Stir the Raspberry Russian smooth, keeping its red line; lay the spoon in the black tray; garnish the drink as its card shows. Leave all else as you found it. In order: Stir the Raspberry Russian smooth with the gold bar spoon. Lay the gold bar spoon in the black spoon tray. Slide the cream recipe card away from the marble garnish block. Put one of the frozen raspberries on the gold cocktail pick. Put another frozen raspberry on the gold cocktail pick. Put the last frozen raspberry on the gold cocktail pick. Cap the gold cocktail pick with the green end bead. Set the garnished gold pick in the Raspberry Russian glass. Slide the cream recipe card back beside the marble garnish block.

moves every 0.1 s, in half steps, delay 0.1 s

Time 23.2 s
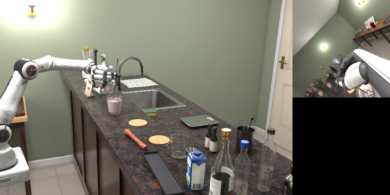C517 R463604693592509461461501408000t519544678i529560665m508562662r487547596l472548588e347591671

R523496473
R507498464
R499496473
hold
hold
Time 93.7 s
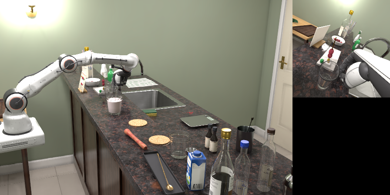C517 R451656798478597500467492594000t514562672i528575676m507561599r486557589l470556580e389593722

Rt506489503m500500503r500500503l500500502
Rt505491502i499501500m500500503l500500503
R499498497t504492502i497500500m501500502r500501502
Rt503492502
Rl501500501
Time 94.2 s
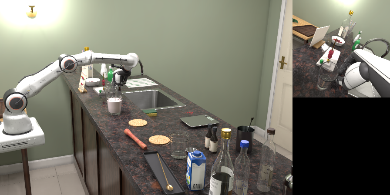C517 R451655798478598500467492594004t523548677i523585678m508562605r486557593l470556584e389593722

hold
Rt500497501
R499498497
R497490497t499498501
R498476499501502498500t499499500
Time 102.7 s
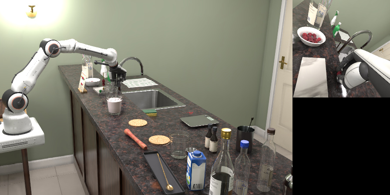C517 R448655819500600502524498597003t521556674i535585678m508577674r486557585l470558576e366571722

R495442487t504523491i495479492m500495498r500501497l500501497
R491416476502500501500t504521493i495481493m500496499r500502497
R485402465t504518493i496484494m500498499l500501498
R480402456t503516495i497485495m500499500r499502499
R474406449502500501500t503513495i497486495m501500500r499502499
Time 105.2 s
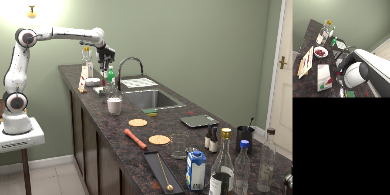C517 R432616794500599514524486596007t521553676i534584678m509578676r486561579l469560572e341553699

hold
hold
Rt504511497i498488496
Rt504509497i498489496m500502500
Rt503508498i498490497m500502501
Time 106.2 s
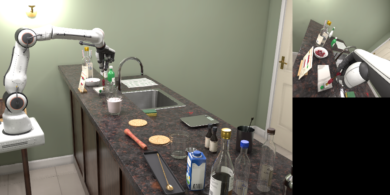C517 R432616795500599514524486596008t522552676i534584679m509580677r486561579l469560572e340553699

R498500499t503506498i499493497m500501500
R499504497t502506498m500502500
R499508497r500500501l500500501
R499510497t502510497i498491497m500499499
R499510497t502515495i498489496m500494497
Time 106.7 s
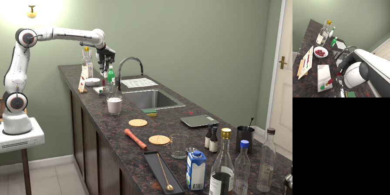C517 R432618795499599514524486596010t522552676i534584678m509581677r486561580l468560572e341554699

R497510497t503518495i497487496m500492497
R499516497t503519494i497486495
R499528497t504519494r499500499
R499538497t503516495i497487496m500497499
R499542497t503514495i497488496m500499499
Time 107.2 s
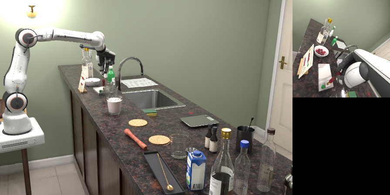C517 R432622795500599515524486596006t522553676i534584678m509577676r485561580l468560573e341554699

R499542497t503512496i498489496
R499534497t503510497i498489497m500499500
R499524497m500499500
Rt502511497i497487496
Rt502510497i497488496
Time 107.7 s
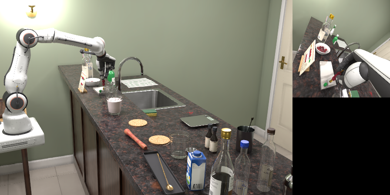C517 R432630795500599515524486596007t522553676i534584679m509578676r485561580l468560572e342554700

Rt502509497i497489496m500499500
Rt502508498i498490497m500500501
Rt502506498i499493497m500501500
Rt501502500i500498500
Rt500500499i500501500
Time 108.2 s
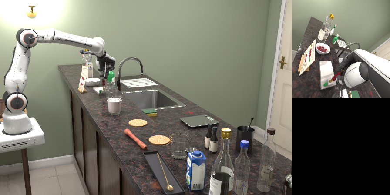C517 R432630795500599515524486596008t522552676i535585679m509579676r485561580l468560572e342554700

Rt500499500i499501500m500501500
Rt500498500i499501500m500502500
Rt500498500i500502500m500503500
Rt500494500i500505499m500507500r500499502l500499502
Rt500489500i500509499m500512501r500500505l500500504
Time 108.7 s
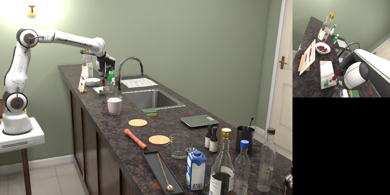C517 R432630795500599514524486596016t522549676i534589679m509583676r485561580l468559573e342554700

Rt500485500i500511499m500516501r500499506l501499505
Rr500499504l502497508
Rm500506501r501496506l502497505
Rr501497505l501498504
Rr500498505l500500503
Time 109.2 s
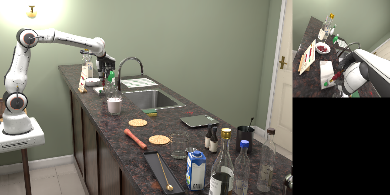C517 R432630795500599514524486596044t522534676i534599678m509599678r486557589l470556582e342554700

hold
R497496497r500501502l501500502
R497488497
R499476497
R499462497r500500501
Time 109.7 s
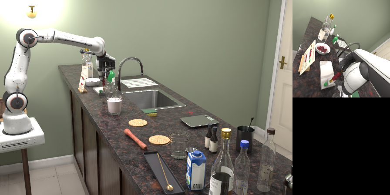C517 R432629795500599514524486596045t522534676i534599678m509599678r486557593l470556585e342554700

R499450497
R498452495500504500500
R499460493500510500500
R500470491500516500500
R500476489500520500500
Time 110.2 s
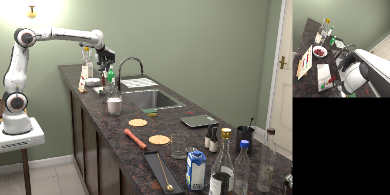C517 R432617794501599514531486594045t522534676i534599678m509599678r486557594l470556585e338553698

R499480488500522500500
R499484488500520500500
R500486491501516498500
R499490493501510498500
hold
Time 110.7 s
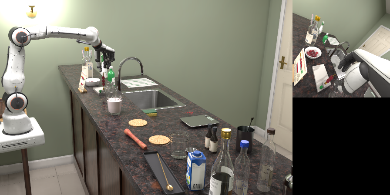C517 R432614792503599515546486588045t522534676i534599678m509599678r486557594l470556585e334552696

R499498497
hold
hold
Rt500500501
Rt500495502i499507502m500495497
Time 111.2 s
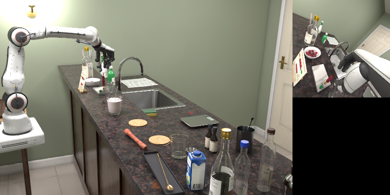C517 R432613792503599514546486587045t522533676i534599678m509599678r486557594l470556585e333552695

Rt500480503i496522504m498476481
Rt500465501i493536501m499467457
Rt500461497i491537496m500475445
Rt500472496i492524495m502490454
Ri495511497m501497480
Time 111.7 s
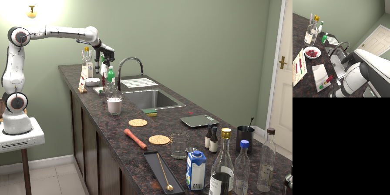C517 R432613792503599514546486587089t521493677i525642678m508564623r486557594l470556585e333552695

Rm501498491
Rm500499495
Rt500502501i500497501
R499498497500504500500t500507501i500492501
R497498497502510501500t500512501i499488501
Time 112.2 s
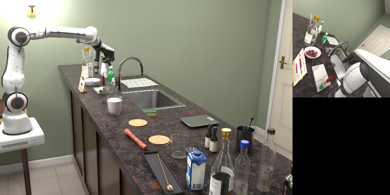C517 R432613792503599514547486587097t521486676i522645677m509562606r486557594l470556585e333552695

R495500498504520502500t500513501i499491500
R495500496506528501500i500494499
R495500496506534501500i500492499
R493500495506536501500i500490500
R493502497506536501500t500502498i500490500
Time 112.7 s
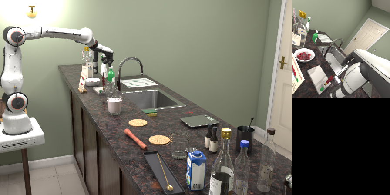C517 R432614792506598518569483570072t522501677i521626678m509562606r486557594l470556585e326551691

R493502497506536501500t500508499i500489500
R493502497506536501500t500511500i500489500
R491502496506538501500t500512500i500489500
R491502496504536500500t500512500i500488500
R490500498504536500500t500511500i500487500
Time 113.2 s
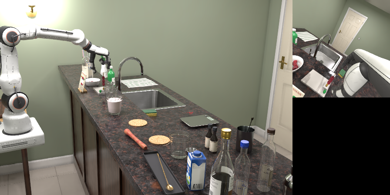C517 R430615791511597522588481544050t522514677i521610678m509562606r486557594l470556585e322551688

R488502497506536501500t500510500i500494500
R486504496506538501500t500510500i500494500
R487502494504538502500t500510500
R487502494504536502500t500501500i500497500
R487502494506536501500t500508499i501489498m500500498r500500498l500500498
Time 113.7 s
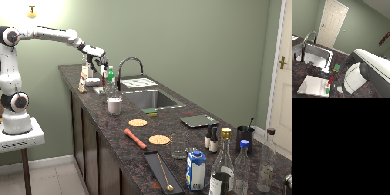C517 R427616791517596522597480510029t522530677i522599679m509561605r486557594l470556585e321550687

R486504496506536501500t500502500i500499500m500501500r499500500l500500499
R485506495505538502500t500504500
R485506495505538504500t500505499i500497499m500500501r500501500
R485506495505538502500t500502500i499501500r500500501l500500501
R486510496505536502500
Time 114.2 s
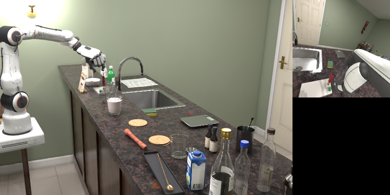C517 R423617790525594521594482471020t522537676i522594678m509562605r486557594l470556584e324551692

R488514497505536504500
R488518497505536504500
R491522500505538502500
R494528499505538502500
R497536501505536504500
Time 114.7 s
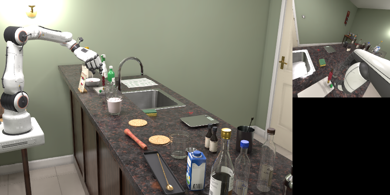C517 R421622790531594518578486439023t522535676i521597678m509562605r486557594l469556585e328552703

R503544503505536502500
R508556506505536502500
R513566506507536503500
R519570506505532502500
R521570507505528502500
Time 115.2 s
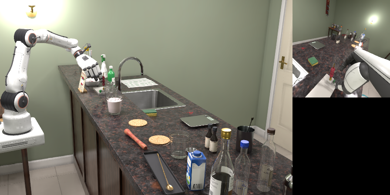C517 R423636791534593513556491418023t522535676i521597678m509562605r486557594l469556585e334556715

R513552506504516502500
R504530500
R500510496500500500500
hold
hold
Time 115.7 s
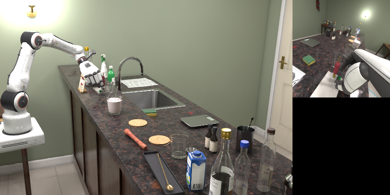C517 R426646793534593511547493412023t522535676i521597678m509562605r486557594l469556585e340561724

hold
hold
R498502490503500503500
R497508483
R497512483501500503500
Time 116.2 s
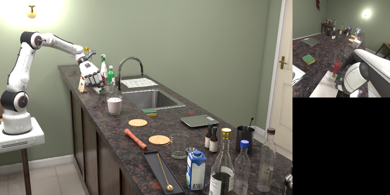C517 R426647792533594511547494412023t522535676i521597678m509562605r486557594l469556585e340560724

R497516492501500503500
hold
R500502496
hold
hold
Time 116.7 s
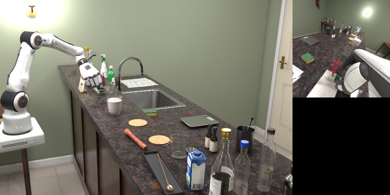C517 R425650790532594512547495412023t522535676i521597678m509562605r486557594l469556585e340560723

R499508497t500502500i500496500
R499516497t500508500i501491500
R499516497t500511500i501487500
R499508497t500511500i500494500
R500508496t499510500i500494500
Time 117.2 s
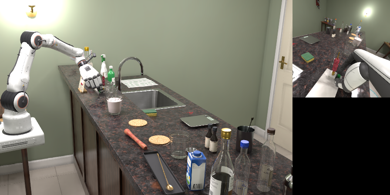C517 R425652791532594513547496412009t522543677i522585679m509561605r486557594l469556585e340560723

Rt500508497i501490497m500500499r500500498l501500499
Rt501521493i504476492m500500496r500500496l501501496
Rt501524492i505475491m500500495r500500496
Rt501527490i504475490m500500495r500500496l501501496
Rt502531488i504472487m500500495r500500496l501501497
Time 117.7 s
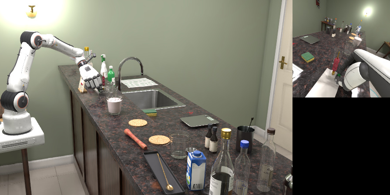C517 R425652791532594513547496412000t523548676i523578677m509562600r486557590l470557581e340560723

R500502496t501525491i504477490m500500496r500501496l501501497
R500490496t500521493i503481492m500500496r500501496l500501497
R498474495t500518494i503484494m500500496r500501496l500501497
R485444494t501513496i502488496m500500496r500501496l500501497
R474420491498500499500t501506499i501495499m500500496r500501496l500501497
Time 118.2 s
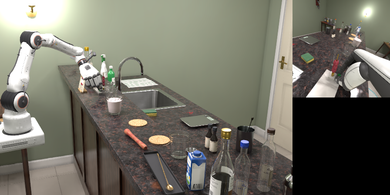C517 R425649790532594512547495412000t522549676i523579678m509562594r486558584l469558576e339560723

R475402493t500504499i500496499m500501497l500501497
R489400500i501494498m500501497r499502498
R512406507500500500500i501495498m500501499
R530416511
R531442509t501508498i501494498r500501500
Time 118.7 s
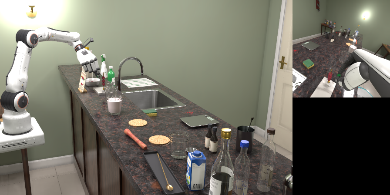C517 R424621791532594512548495412003t522548676i523579678m509564590r485560580l469560573e337558719

R522466505t501511497i501491497
R513486501t502514496i502488496
Rt501509498i501492498m500500499r500501499
R499498497t501505499i501496499
Rm500500501r499500500l501499501
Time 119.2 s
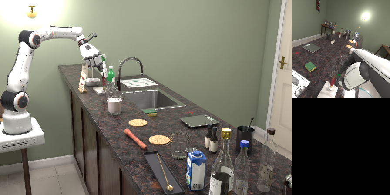C517 R427617793532594512547495412002t523548676i523580678m509564589r486561580l469560572e338559721

Rt500503499i500496499r500499501
R500498496502500501500i500497499m500499503r500499503l501499502
Rt500503499m500499504r500499503l501499503
Rm500499504r500499503l501499503
R501498498m500500503r500499502
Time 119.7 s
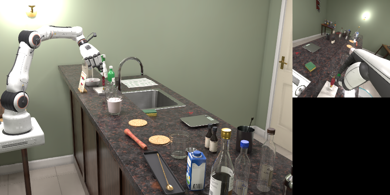C517 R427617793532594512547495412002t523548676i523580678m509562594r486559583l469558575e338559720

R506496501
R513496506t501505499i501495499
R516496507m500500499r500501500
R513498506r500501499
R506498501t500503499i500496498
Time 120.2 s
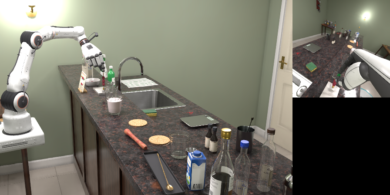C517 R430617795532594512547495412002t523548676i523580679m509563595r486559585l470557577e340560723

R501502498i500497499m500500501r499500500
R499506497r500499501l500500501
R499508497t500505499
R500508496i501496498
R500508496l501500500
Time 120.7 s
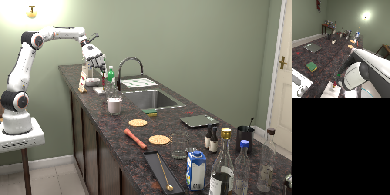C517 R430618795532594512547495412002t523548676i523580678m509563596r486559585l469557577e341560723

R500508496t500503499i500496499
R500506496t501505499i501495499
Rt501507498i501493498m500500497r499501498l500501498
R497500497m500500496r499501497l500501497
Rt500506499i500494499r500501497
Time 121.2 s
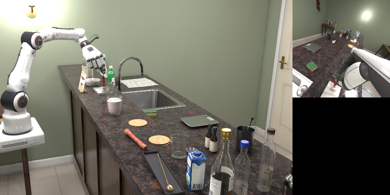C517 R430620795532594512547495412002t523548676i523579678m509563594r486559584l469558576e341560723

Rt500505499i500495499
Rt500504499i500496499
Rt500501499i500499499r499500500
Rt500500499i500500499m500500501r499500501l500500501
Rt500499500i500501500
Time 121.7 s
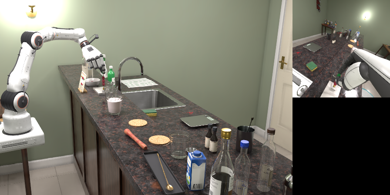C517 R430620795532594512547495412003t523547676i523580678m510563592r485559582l469558575e340560723

Rt500498500i500502500
Rt500498500i500503500
Rt500496500i499507500m500500502r500499502l501499501
R500498496t499497500i499507500m500499506r501497504l500500502
Rt499499500m499499507r501497505l500499502
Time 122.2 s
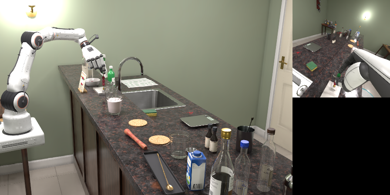C517 R430620795532594512547495412009t523543676i522585678m510563595r485559584l469558576e341560723

Rt499501500m499499507r501498505l500500502
Rr500500503l502497505
R500492496m500500503r500500503
R500486496m500501503r500500503l501498504
R501482494
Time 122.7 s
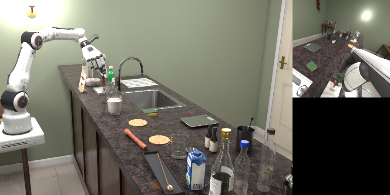C517 R430620795532594512547495412010t522544676i522589678m509561603r486556591l470555582e340560723

R501480494r499501502l500501502
R500482496
R500488496
R500494496
hold
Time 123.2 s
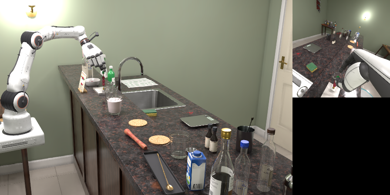C517 R431616795532594512547495412011t522544676i522589678m509562605r486557594l470556584e340560723

hold
hold
hold
Rt499504500i500496500
hold
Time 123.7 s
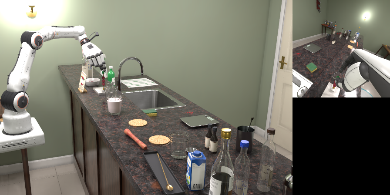C517 R431616795532594512547495412009t522545676i522588678m509562605r486557594l470556584e340560723

Rt500504500i500495500
Rt500504500i500495500
Ri500495500
Rt500503500i501495500
Rt500504500i501495500
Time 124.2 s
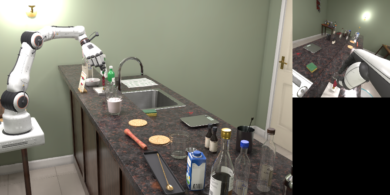C517 R431616795532594512547495412000t521551676i523580678m509562605r486557594l470556584e340560723

Ri501495500
Rt500504500i500495500
Rt500504500
Rt500504500
Rt500504500
